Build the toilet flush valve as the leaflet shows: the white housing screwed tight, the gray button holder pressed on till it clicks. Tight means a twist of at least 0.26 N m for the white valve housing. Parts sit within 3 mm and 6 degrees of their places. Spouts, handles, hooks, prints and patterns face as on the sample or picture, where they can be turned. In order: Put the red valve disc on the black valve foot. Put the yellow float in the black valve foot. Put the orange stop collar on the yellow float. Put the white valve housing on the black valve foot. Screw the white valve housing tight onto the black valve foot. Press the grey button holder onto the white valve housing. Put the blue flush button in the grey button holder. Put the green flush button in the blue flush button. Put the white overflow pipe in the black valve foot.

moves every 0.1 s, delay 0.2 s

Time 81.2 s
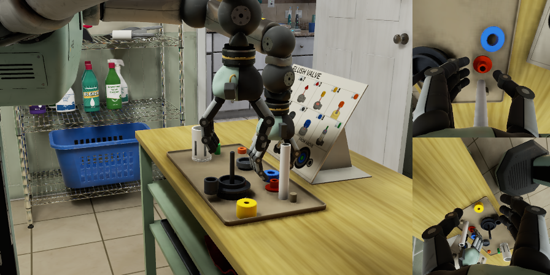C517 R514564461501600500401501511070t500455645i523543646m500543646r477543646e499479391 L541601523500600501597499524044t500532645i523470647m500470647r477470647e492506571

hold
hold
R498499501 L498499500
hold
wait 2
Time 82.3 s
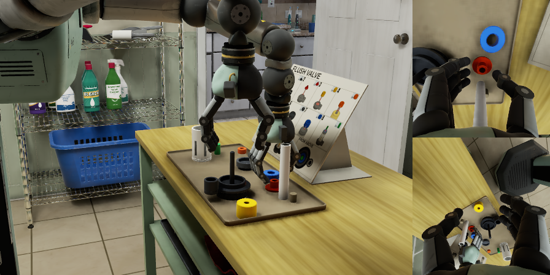C517 R514563461501600500401501511070t500455645i523543646m500543646r477543646e499479391 L542604523501600500597499524039t500529645i523473647m500473647r477473647e492506570

Lt500493498i500504499m500504499r500504499
Lt500498500i500502500m500502500r500502500
Lt500500501i500500501m500500501r500500501
Lt500498500i500501500m500501500r500501500
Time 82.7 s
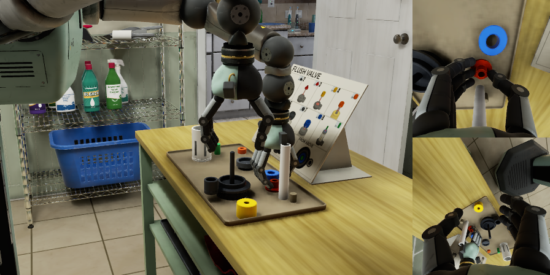C517 R513563461501600500401501511070t500455645i523543646m500543646r477543646e499479391 L542607523501600500597499524022t500520644i523481646m500481646r477481646e492507570

Lt500493498i500503499m500504499r500503499
Lt500491497i500505498m500505498r500505498
L499499501500501500500i500504499r500504499
L499498501500502500500m500506498
L498492500500503500500i500502500m500507498r500502500
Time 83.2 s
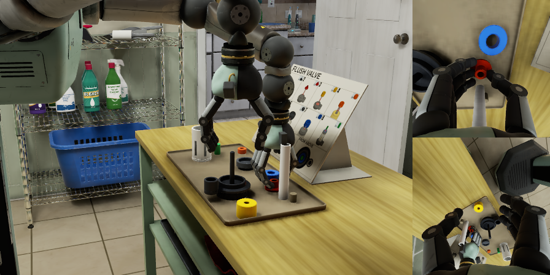C517 R513563461501600500401501511070t500455645i523543646m500543646r477543646e499479391 L542607523501600500597499524018t500517644i523484646m500482647r477484646e492507570

L497484500500506500500m500508498
L494470499500515500500e500473502
L490460498500523500500e499462504
L482455496500529499500
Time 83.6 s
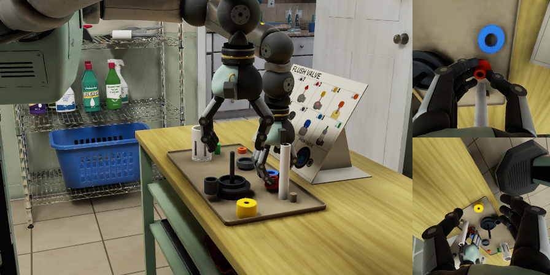C517 R513563461501600500401501511070t500455645i523543646m500543646r477543646e499479391 L542603523501600500598499518017t500516644i523487645m500481647r477487645e492504571

L475456493500531499500e493461508
L469460492500531500500e491460506
L465465491500531500500e490466507
L461474490500530500500e492476506
